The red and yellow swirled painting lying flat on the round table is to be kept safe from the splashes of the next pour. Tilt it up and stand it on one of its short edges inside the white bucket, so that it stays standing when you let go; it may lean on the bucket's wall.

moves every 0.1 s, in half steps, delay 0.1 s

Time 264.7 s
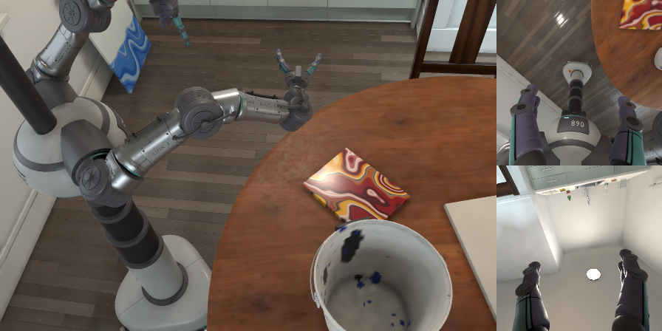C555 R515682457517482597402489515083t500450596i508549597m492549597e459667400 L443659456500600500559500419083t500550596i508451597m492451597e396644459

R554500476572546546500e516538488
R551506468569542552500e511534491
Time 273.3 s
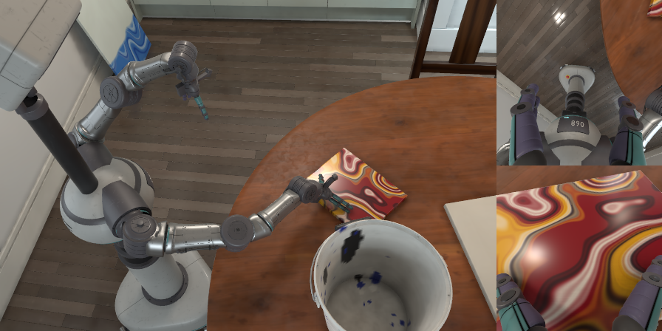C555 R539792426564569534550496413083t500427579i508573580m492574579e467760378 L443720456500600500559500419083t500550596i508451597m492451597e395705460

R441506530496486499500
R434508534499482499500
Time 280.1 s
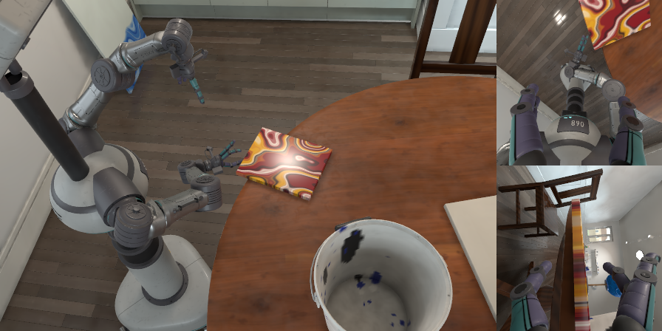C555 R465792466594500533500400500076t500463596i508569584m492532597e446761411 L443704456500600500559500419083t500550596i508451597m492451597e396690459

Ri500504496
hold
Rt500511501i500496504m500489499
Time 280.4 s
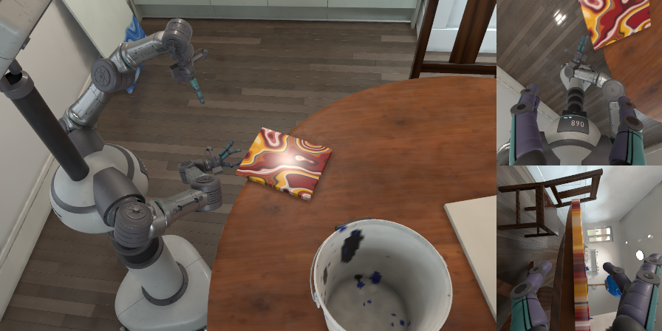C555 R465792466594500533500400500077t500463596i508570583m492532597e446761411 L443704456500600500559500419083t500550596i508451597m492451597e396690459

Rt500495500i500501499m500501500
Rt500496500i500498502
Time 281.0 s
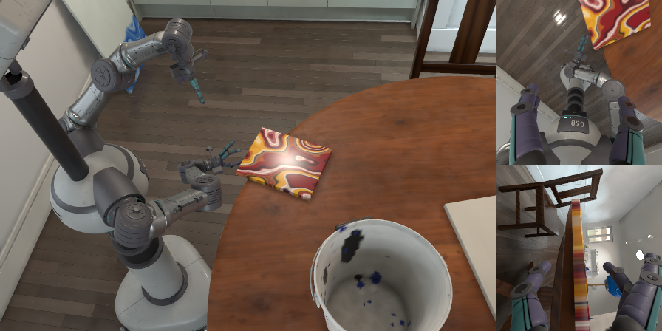C555 R465792466594500533500400500075t500462596i508566586m492532597e446761411 L443704456500600500559500419083t500550596i508451597m492451597e396690459

Ri500491506
Rt500499500i500490506
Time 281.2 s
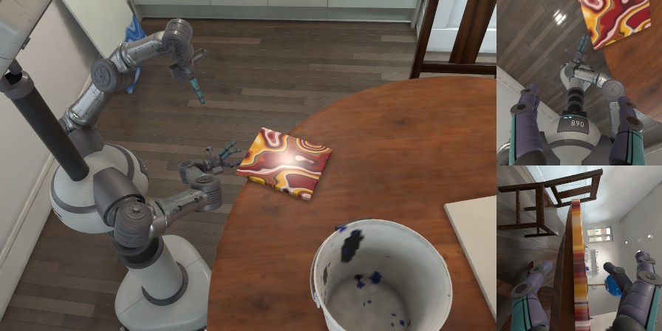C555 R465792466594500533500400500071t500464596i508559591m492532597e446761411 L443704456500600500559500419083t500550596i508451597m492451597e396690459

Ri500489504
Ri500488503
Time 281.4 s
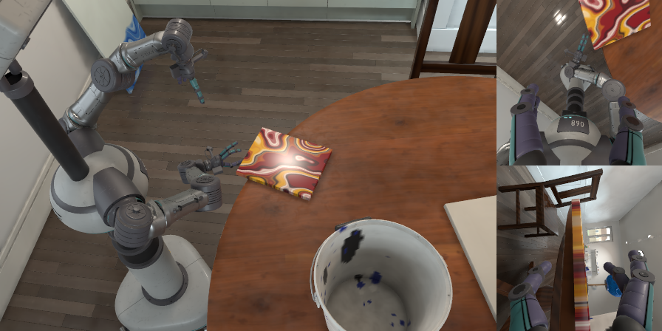C555 R465792466594500533500400500070t500463596i508555594m492532597e446761411 L443704456500600500559500419083t500550596i508451597m492451597e396690459

Ri500489501
Rt500496500i500490500
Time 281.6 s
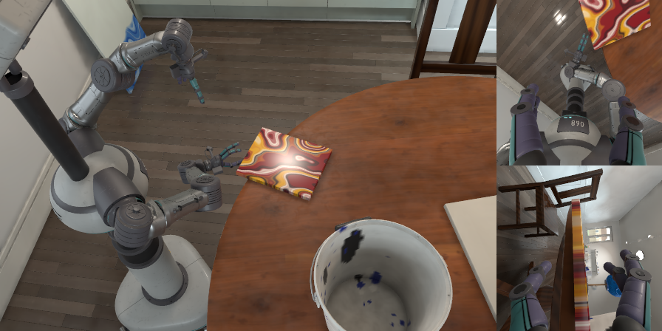C555 R465792466594500533500400500066t500463596i508547596m492532597e446761411 L443704456500600500559500419083t500550596i508451597m492451597e396690459

Ri500490500
Ri500495500
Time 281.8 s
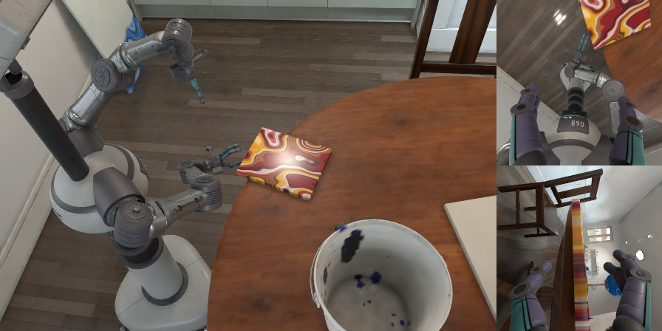C555 R465792466594500533500400500063t500461596i508539597m492532597e446761411 L443704456500600500559500419083t500550596i508451597m492451597e396690459

Ri500495500
Rt500520500i500487500m500486499
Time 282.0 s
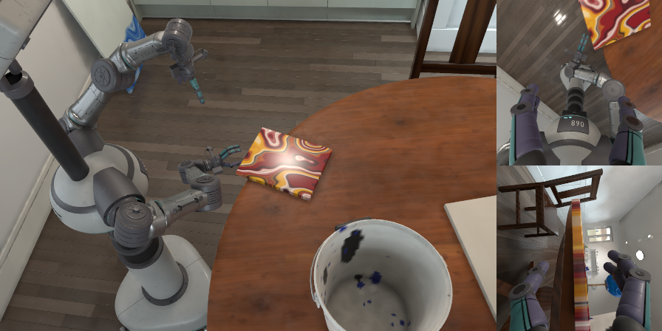C555 R465792466594500533500400500063t500459596i508536597m492532597e446761411 L443704456500600500559500419083t500550596i508451597m492451597e396690459

Rt500510500i500496500m500498500
Ri500499500
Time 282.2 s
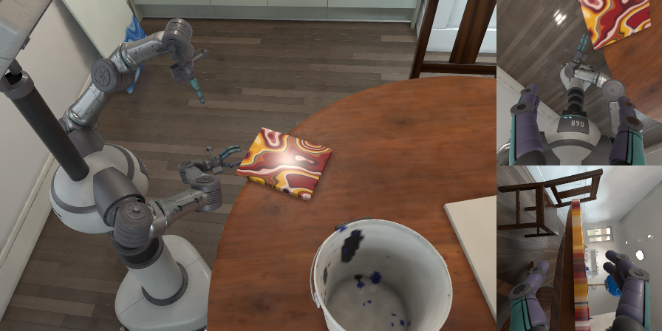C555 R465792466594500533500400500056t500463597i508532597m492530597e446761411 L443704456500600500559500419083t500550596i508451597m492451597e396690459

hold
hold
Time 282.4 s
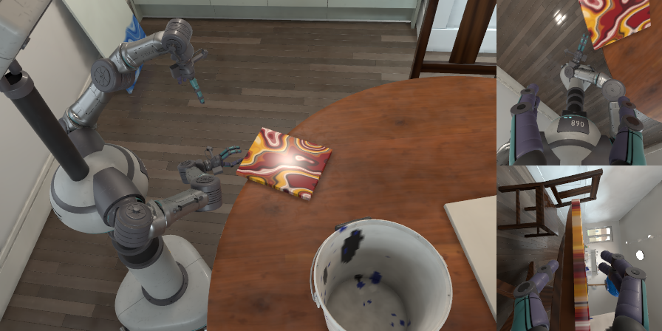C555 R465792466594500533500400500047t500470596i508529597m492528597e446761411 L443704456500600500559500419083t500550596i508451597m492451597e396690459

hold
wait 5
R507498501i500498500m500498500
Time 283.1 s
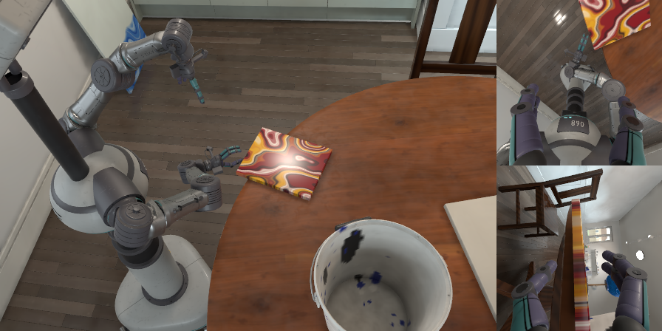C555 R465792466594500533500400500050t500469596i508530597m492530597e446761411 L443704456500600500559500419083t500550596i508451597m492451597e396690459

R516498501499500499500t500503500i500495500m500495500
R528500499
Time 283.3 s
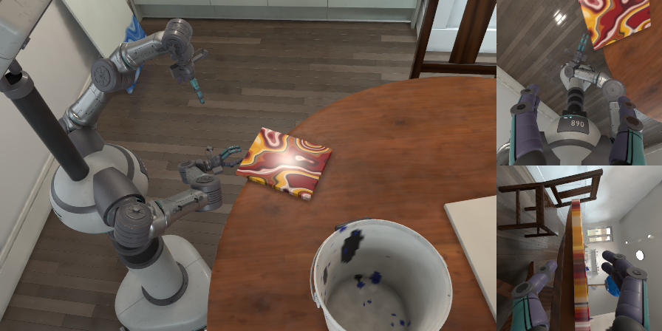C555 R465792466594500533500400500050t500469596i508530597m492530597e446761411 L443704456500600500559500419083t500550596i508451597m492451597e396690459

R537500498500500500500t500503500i500495500m500495500
R537500498t500503500i500495500m500495500
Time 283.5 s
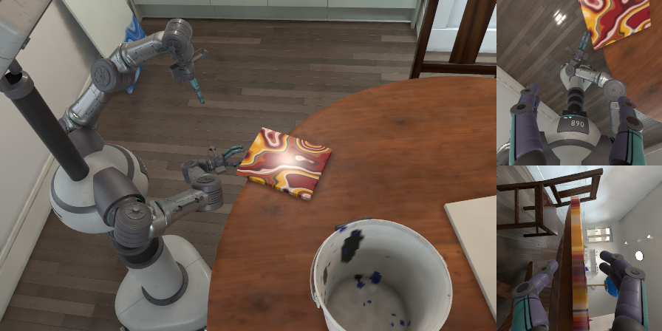C555 R469792466594500533500400501044t500471596i508526597m492526597e448760410 L443704456500600500559500419083t500550596i508451597m492451597e396690459

R530500497t500504500i500495500m500495500
R521500495500502500500t500505500i500495500m500495500
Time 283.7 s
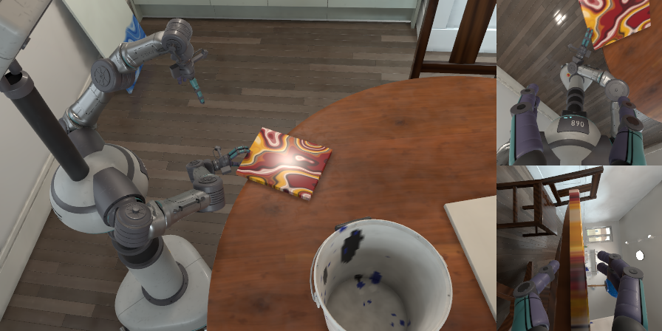C555 R473792466594500533500400500039t500473596i508524597m492523597e449759409 L443704456500600500559500419083t500550596i508451597m492451597e396690459

R513500495t500505500i500495500m500495500
R506500497t500505500i500495500m500494500
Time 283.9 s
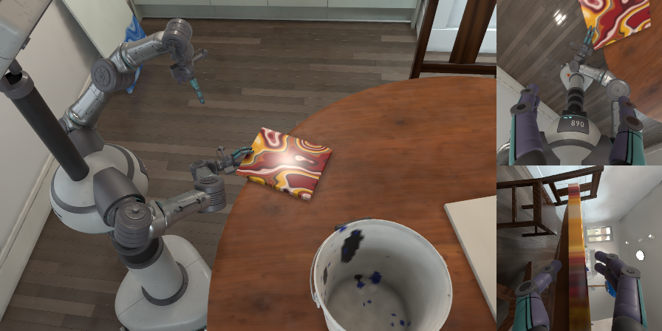C555 R475792465595500532500400500035t500475596i508522597m492521597e449759409 L443704456500600500559500419083t500550596i508451597m492451597e396690459

Rt500505500i500495500m500494500
R500498500t500505500i500495500m500494500
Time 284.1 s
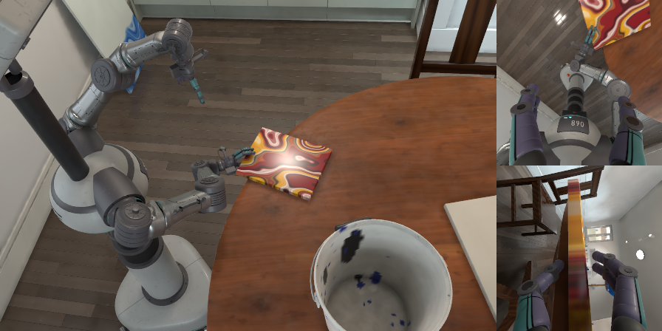C555 R476792465595500532500400501029t500478596i508519597m492518597e449759409 L443704456500600500559500419083t500550596i508451597m492451597e396690459

Rt500505500i500495500m500494500
Rt500506500i500495500m500494500
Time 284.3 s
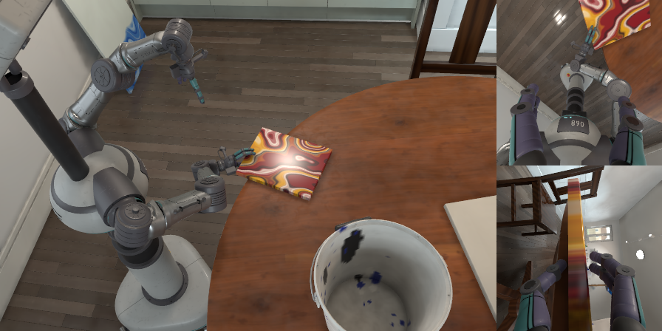C555 R476792465595500532500400500023t500481596i508516597m492515597e449759409 L443704456500600500559500419083t500550596i508451597m492451597e396690459

Rt500506500i500495500m500494500
Rt500506500i500495500m500494500
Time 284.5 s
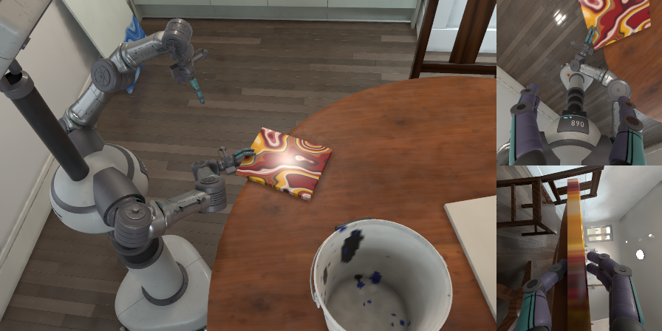C555 R476792465595500532500400500017t500484596i508513597m492512597e449759409 L443704456500600500559500419083t500550596i508451597m492451597e396690459

Rt500501500i500495500m500499499
Rt500503499i500498499m500496498
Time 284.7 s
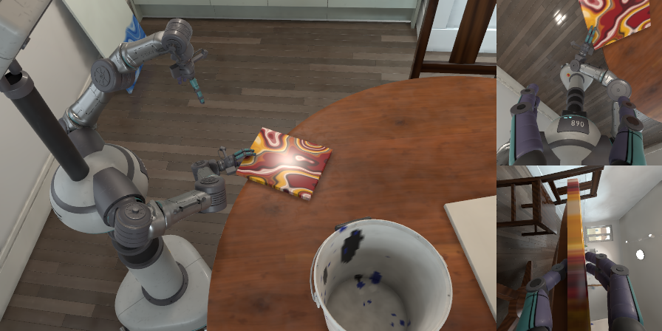C555 R476792465595500532500400500013t500486597i508511597m492510598e449759409 L443704456500600500559500419083t500550596i508451597m492451597e396690459

R500490500503500506500t500519490i500487493m500484492
R501476499506500511500t500531477i500476485m500473484
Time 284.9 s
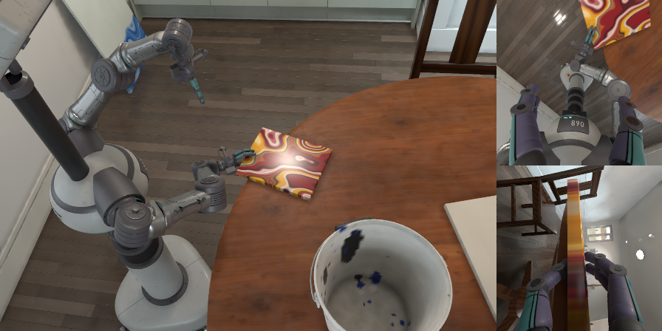C555 R476791465595501532502400500011t500487596i508509597m492509597e450758409 L443704456500600500559500419083t500550596i508451597m492451597e396690459

R503458497509500517500t500536465i500471478m500468476
R506442497511500524500t500534467i500472480
